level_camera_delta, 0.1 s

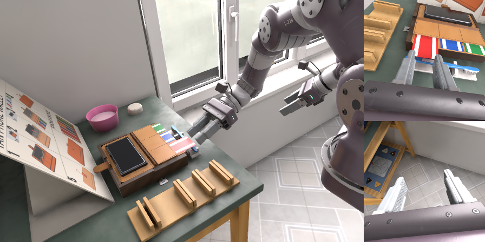R 320 509 784, -61 71 35, 49 -1 87, 69. L -13 451 585, -79 39 -48, -52 1 86, 34. Base. Camera 499, -7 56 83, 99 12 0

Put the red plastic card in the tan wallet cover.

R500500500500500500501 L497500498500500500500 B500500500
